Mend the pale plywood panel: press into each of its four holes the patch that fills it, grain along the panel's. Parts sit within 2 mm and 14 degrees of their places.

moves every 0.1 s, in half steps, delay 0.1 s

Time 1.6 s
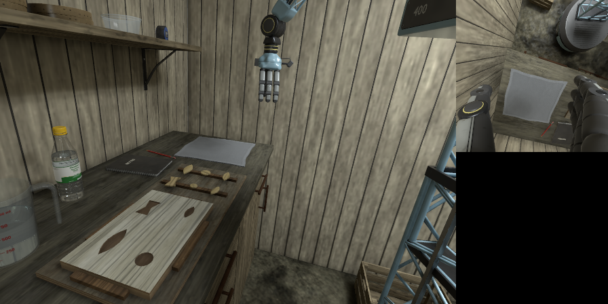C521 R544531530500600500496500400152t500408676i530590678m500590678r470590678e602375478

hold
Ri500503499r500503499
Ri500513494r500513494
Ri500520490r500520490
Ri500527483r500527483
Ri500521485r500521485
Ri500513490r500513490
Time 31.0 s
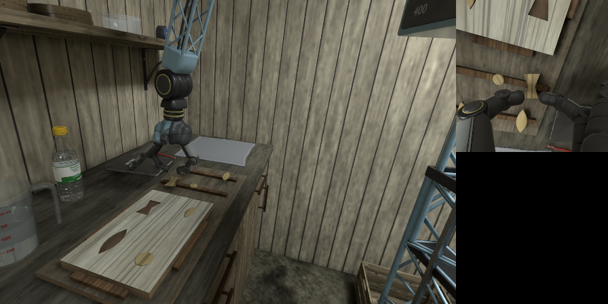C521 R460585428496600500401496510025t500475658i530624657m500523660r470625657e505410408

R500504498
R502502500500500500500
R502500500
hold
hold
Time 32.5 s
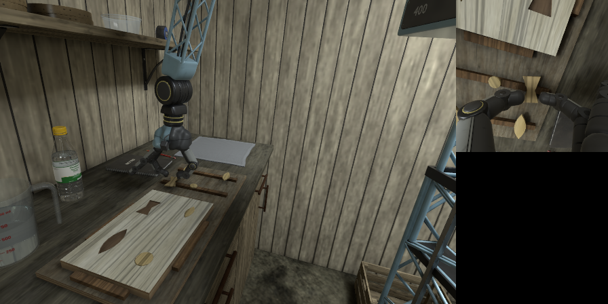C521 R459590428495600500401495509025t500475658i530624657m500523660r470625657e505415409

R500514500
R500510500
R500506500
R500504500
hold
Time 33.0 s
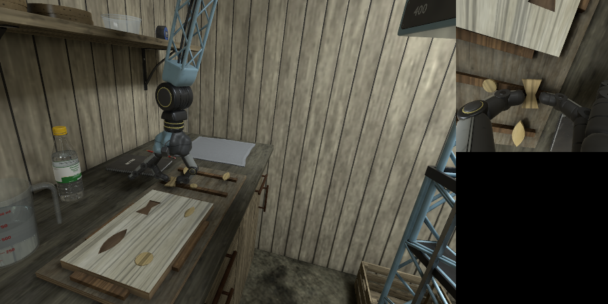C521 R459594428495600500401495509025t500475658i530624657m500523660r470625657e504418410

hold
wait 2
Rt500504500m500496500
Rt500505500m500495500
Rm500495500
Rt500503500m500495500
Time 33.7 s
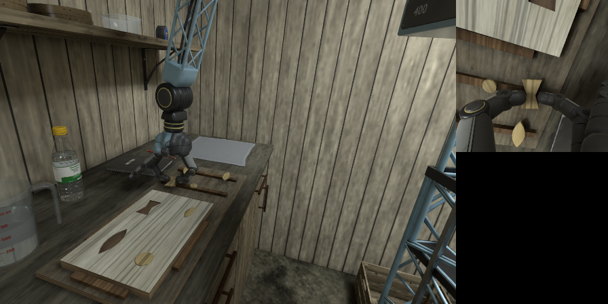C521 R459594428495600500401495509017t500478658i530624657m500519660r470625657e504418409

Rt500503500m500495500
Rt500503500m500495500
Rt500500499m500498498r500499501
Ri500497503m500497497r500494505
Ri500495504r500493506
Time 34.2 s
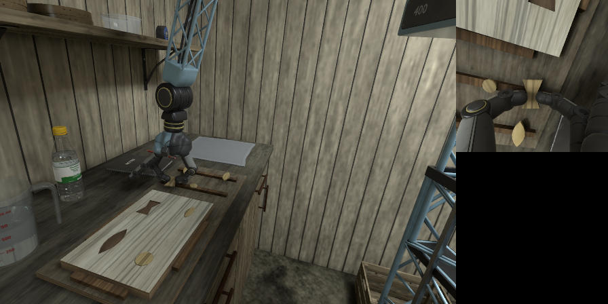C521 R459594428495600500401495509013t500480658i530624657m500517661r470624657e504418409

Ri500494505r500493506
R502496500i500495504m500498499r500493505
R500490500i500494504r500496503
R500476500t500502500m500497500r500497502
R500460498500502500500i500495503r500497502
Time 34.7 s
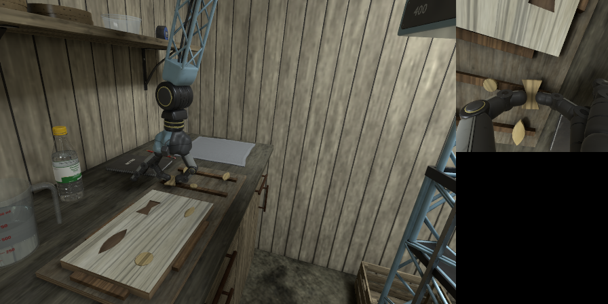C521 R459593428495600500401495509014t500479657i530615665m500516660r470614665e504417410

R497448485500506500500
R496442462500510500500i500497502m500497498r500497502
R491454437500510498500
R486474411500510498500
R483492396500510500500
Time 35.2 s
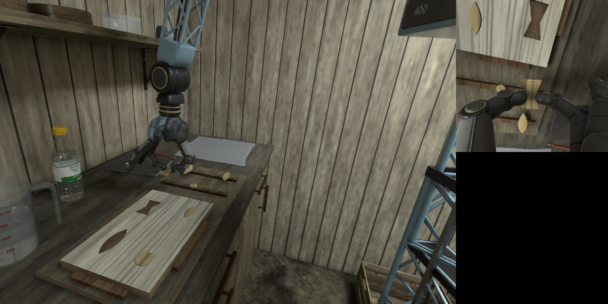C521 R458580418495600501401495515013t500479658i530611667m500516660r470611668e504405402

R484500392500512500500
R486504403500512500500
R489508418500510500500
R489514438500508500500
R491518457500508500500
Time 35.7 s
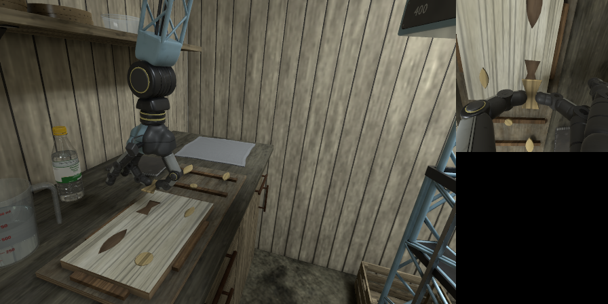C521 R454581393494600501404494526013t500479658i530610668m500516660r470611668e501404380

R491520476500506500500
R492520488500504500500
R497520497
R498516500
R500510500
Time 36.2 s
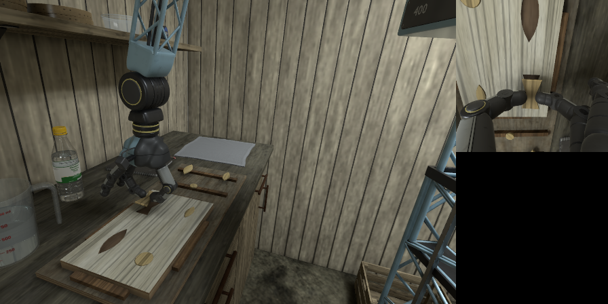C521 R452586388495600502405495530013t500479658i530610668m500516660r470611668e499410373

R502508498
R500506500
R500504500
hold
hold
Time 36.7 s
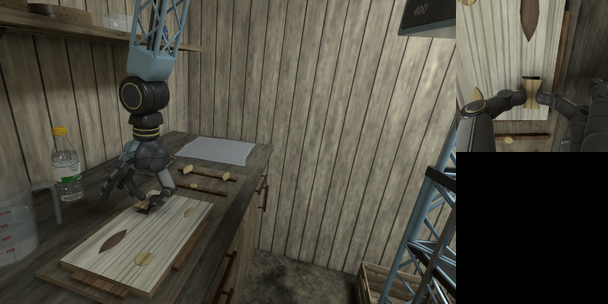C521 R452588388495600502405494530013t500479658i530610668m500516660r470611668e499412373

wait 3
R502500502
hold
Rt500503498m500497499
hold
R500500500
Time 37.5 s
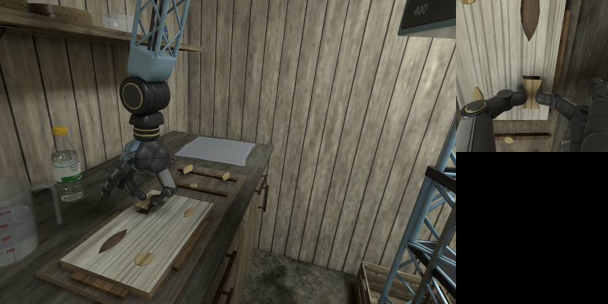C521 R452588388495600502405494530013t500479658i530610668m500516660r470611668e499412373

R500502500
R500508500
R500516500500498500500
R498516500
R498512502
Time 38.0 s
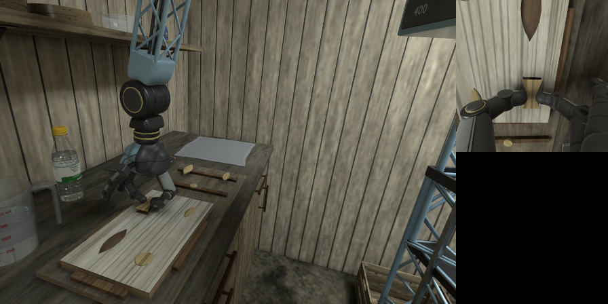C521 R452590388495600502404495529013t500479658i530610668m500516661r470611668e498414374

R500508502
R502506500
R500504500
R500502500
hold
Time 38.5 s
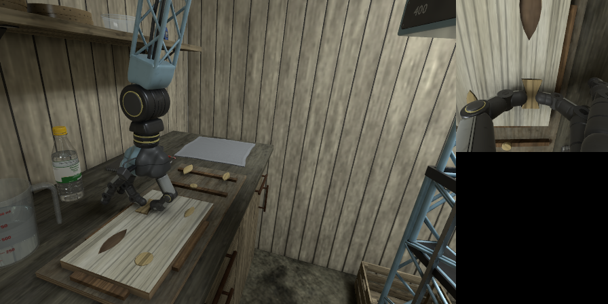C521 R452592388495600502404494529013t500479657i530610668m500516661r470611668e498416374

hold
hold
R502500500
R502500498
hold
R502502500
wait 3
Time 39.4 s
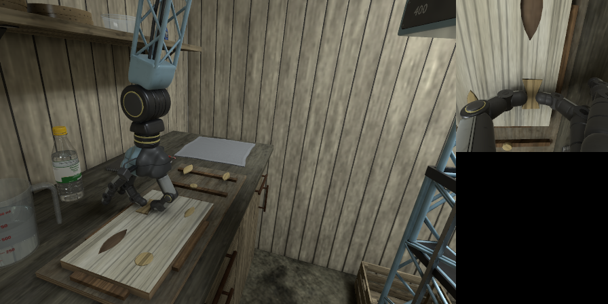C521 R453592388495600502404494529013t500480657i530610668m500517661r470611668e498416374

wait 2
Rt500501500m500498499
Rt500500501m500499500
R500500500t500499500m500501500
hold
Rt500498500m500502500
Rt500497500m500502500
Rt500496500m500503500
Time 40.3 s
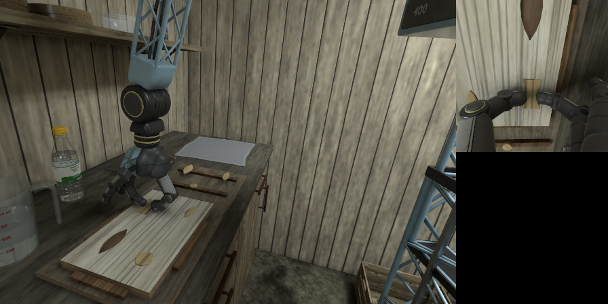C521 R453592388495600502404495529015t500479657i530610668m500518661r470611668e498416374

hold
Rt500497500
hold
R502496498
R504490499t500500501
R509488498t500501501i500505497m500501500r500505496
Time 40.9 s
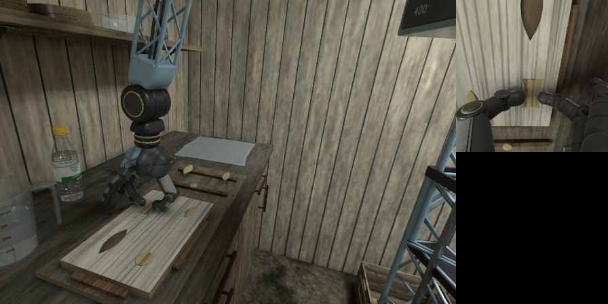C521 R453592388495600502404495529022t500475657i530610668m500520661r470611668e498415374

R517490496t500502501i500510493r500509493
R518496494i500511492m500500499r500511492
R511504496i500508494r500509493
R506512499t500501500i500505496
R502516500
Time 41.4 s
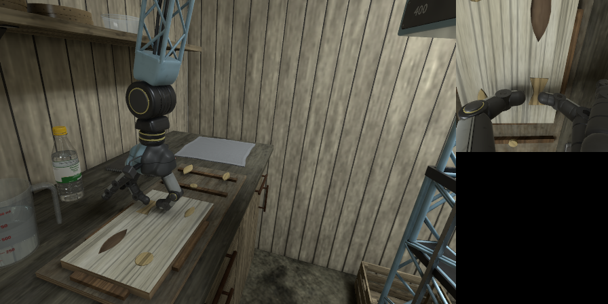C521 R456590387494600502404494529020t500476658i530622659m500520660r470623659e498413374

R500514500i500501499r500504496
hold
hold
Ri500502498r500503497
Rt500499502m500501501r500503497
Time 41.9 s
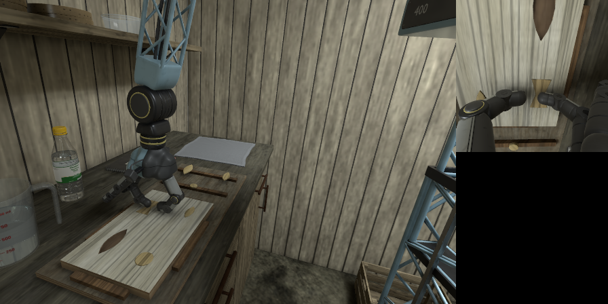C521 R457592387495600502404495529019t500478657i530623659m500520659r470621660e498414374

R498500500t500495502m500506501
R500490500t500491502m500509501r500503497
R501474504t500491502m500507500
R501454513t500495501m500502500r500503497
R505444532500498500500t500499500r500503497
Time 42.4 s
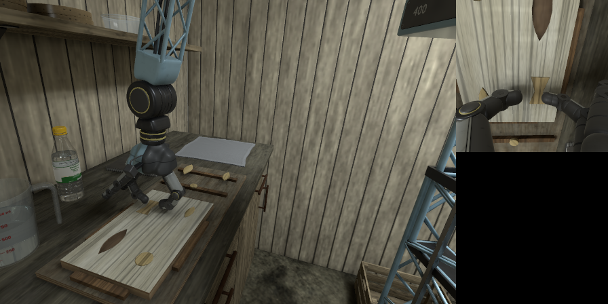C521 R456588387495600502404494529034t500470659i530623659m500528660r470619662e499412374

R510446557t500501499r500503497
R514460581498496500500r500506494
R517478594t500501500e513482572
R518492600500498498500e513496572
R516498599500498498500e514504577
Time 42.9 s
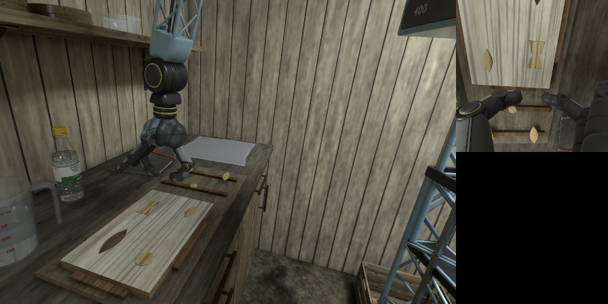C521 R460578407495600501404495527033t500470658i530623659m500527660r470618662e502401388

R517500602500496500500e518504579
R519500602
R518500600500498500500
R516500599500498500500
R516504596500496500500
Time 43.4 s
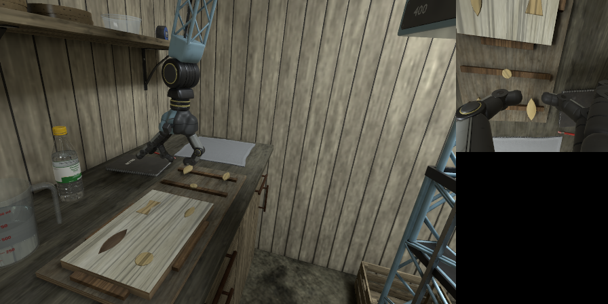C521 R464578434495600501403495524033t500471658i530623659m500527660r470619662e507402409

R516510587
R514518568502498500500
R508526549502498500500
R504528529500498500500
R503526515500498500500
